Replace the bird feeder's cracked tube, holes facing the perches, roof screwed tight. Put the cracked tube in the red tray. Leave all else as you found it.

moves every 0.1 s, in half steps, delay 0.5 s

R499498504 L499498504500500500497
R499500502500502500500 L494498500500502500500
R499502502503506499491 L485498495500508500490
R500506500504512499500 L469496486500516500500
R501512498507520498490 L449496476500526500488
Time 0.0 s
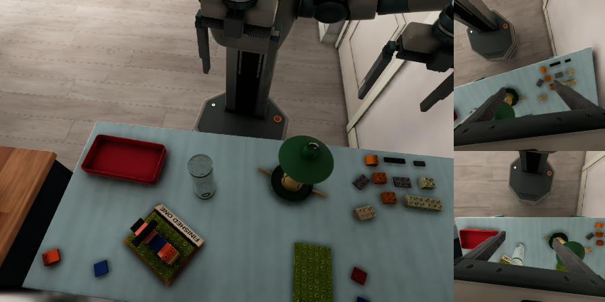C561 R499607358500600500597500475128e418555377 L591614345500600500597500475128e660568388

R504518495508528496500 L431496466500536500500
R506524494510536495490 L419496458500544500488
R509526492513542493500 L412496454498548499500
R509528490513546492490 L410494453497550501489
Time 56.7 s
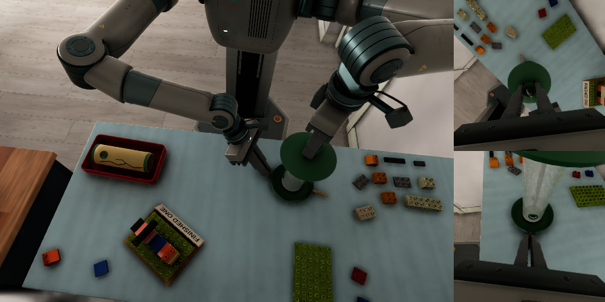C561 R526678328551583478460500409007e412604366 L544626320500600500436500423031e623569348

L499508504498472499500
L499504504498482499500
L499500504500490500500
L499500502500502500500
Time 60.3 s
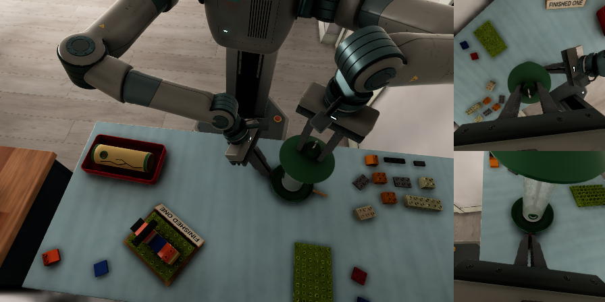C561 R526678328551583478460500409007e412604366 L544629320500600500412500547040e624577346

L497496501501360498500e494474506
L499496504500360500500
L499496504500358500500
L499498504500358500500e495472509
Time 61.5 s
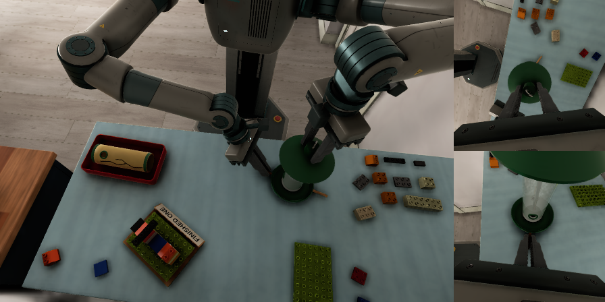C561 R526678328551583478460500409007e412604366 L544629320500600501540500408040e623564350

L497498503500358500500e490468512
L499498504500358500500
L499496502500358500500e485462514
L499496502500358500500
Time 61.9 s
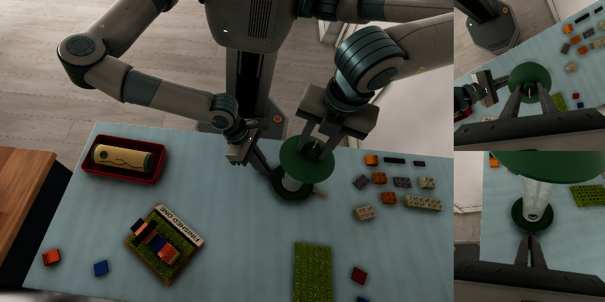C561 R526678328551583478460500409007e412604366 L544629320500600501594500466040e623560352

L497496501500358500500
L497498501500358500500e481462515
L497498503500384500500
L499496502500428500500
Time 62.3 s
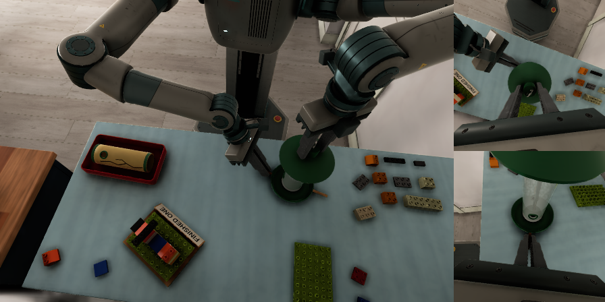C561 R526678328551583478460500409007e412604366 L544629320500600500593500537040e622554355

L499496504500468500500
L499498502
L499498502500498500460
hold
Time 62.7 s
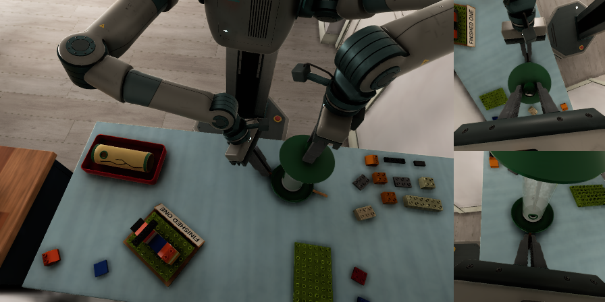C561 R526678328551583478460500409007e412604366 L544629320499600500527500596040e620548357

hold
hold
L497498503498526499500
L497498503498570499500
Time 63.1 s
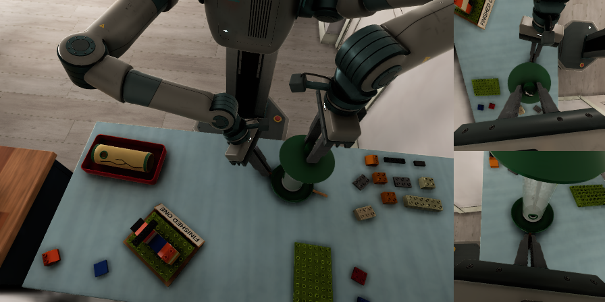C561 R526678328551583478460500409007e412604366 L544629320499600500505500600040e619545359

L497498501498610499500e506532481
L499500502500632500500
L499500502500640500500e508538480
L499500502499642502500
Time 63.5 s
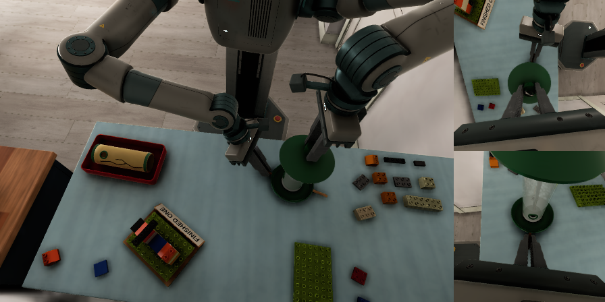C561 R526678328551583478460500409007e412604366 L544629320499600500505500600031e619545359

L497500501499642502500e508536482
L497498501499642502500
L497498501499642502500
L497500501499642502500e505534485
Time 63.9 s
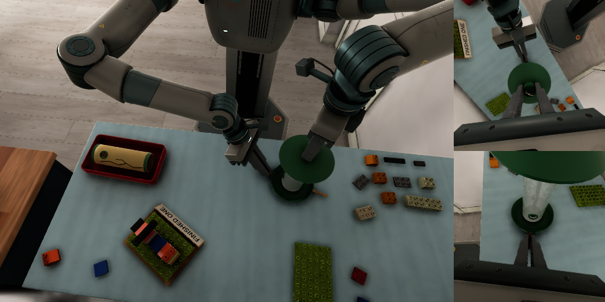C561 R526678328551583478460500409007e412604366 L544629320500600501561500579031e620550357

L497500501499642502500
L497500501499642502500
L497500501499642502500e504532487
L497500501501642503500
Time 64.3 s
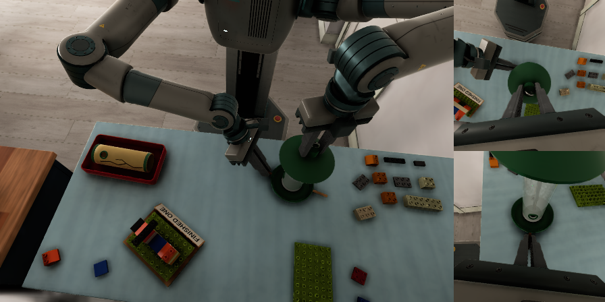C561 R526678328551583478459500409007e412604366 L544629320500600501600499509031e622556354

L497500503501642503500
L497500503501642503500e504530489
L497500503501644503500
L497500503501644503500
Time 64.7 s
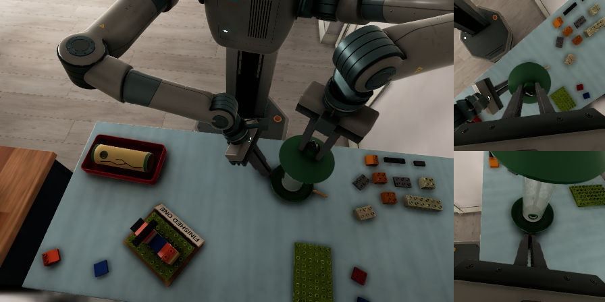C561 R526678328551583478459500409007e412604366 L544629320501600500574499433031e622561351

L497500503502644501500e500528487
L497500503502642501500
L497500503502642501500e497524489
L497500503502642501500
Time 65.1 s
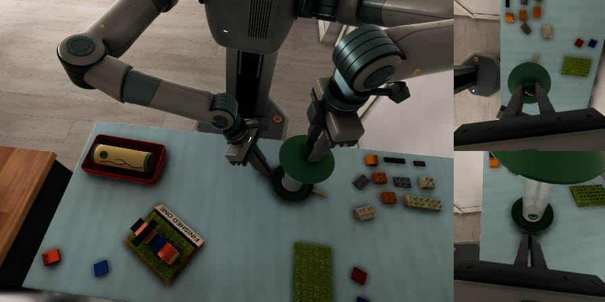C561 R526678328551583478459500409007e412604366 L544629320501600499500499400031e623566349

L499500504502642501500e499524491
L499500504502642501500
L499500504502642501500
L499500504503642499500e495526488
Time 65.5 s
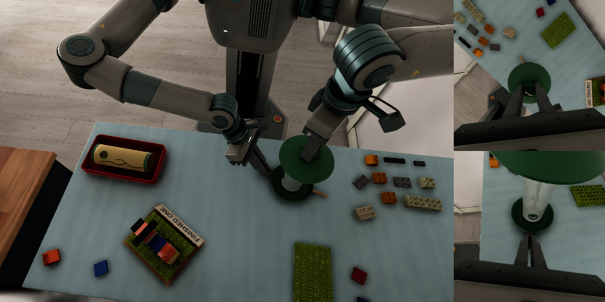C561 R526678328551583478460500409007e412604366 L544629320501600499426500432031e624570348

L499500504501642498500
L499500504501642498500e495520490
L499500504501618498500
L499500502501574498500
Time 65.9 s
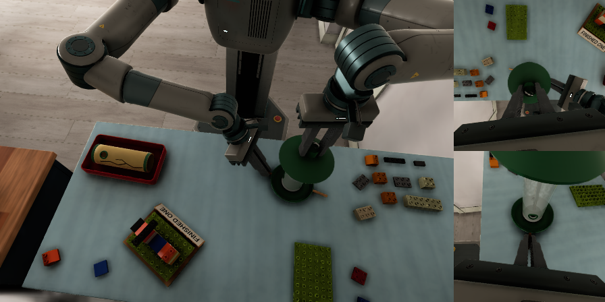C561 R526678328551583478460500409007e412604366 L544629320500600499400500508031e624574347

hold
hold
hold
hold
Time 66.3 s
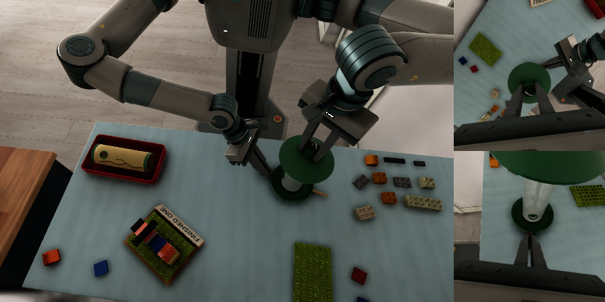C561 R526678328551583478460500408007e412604366 L544629320499600499431500572031e624578345

L499500504501500498510
hold
hold
hold
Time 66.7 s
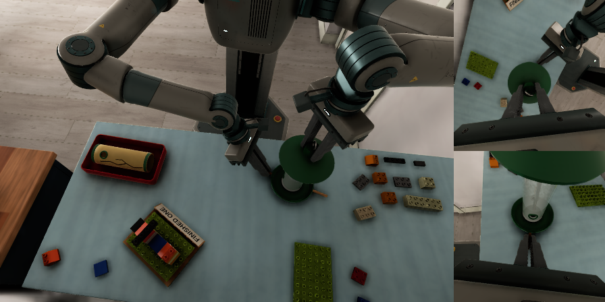C561 R526678328551583478460500409007e412604366 L544629320499600500458500591031e624579345

L499496502500492500500
L499496502500454500500
L499498502498410499500e499486504
L497498501498376499500
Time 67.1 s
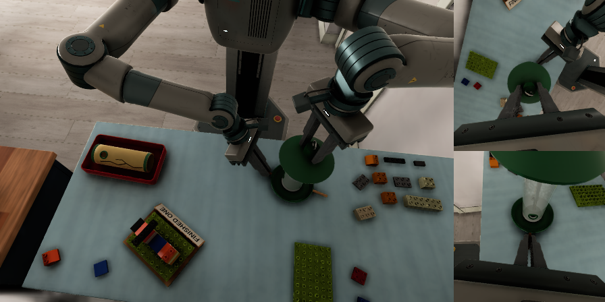C561 R526678328551583478460500409007e412604366 L544630320500600500458500591041e624580345

L497498501498362499500e501474509
L497496501500358500500
L499498502500358500500
L499498504500358500500e498480506
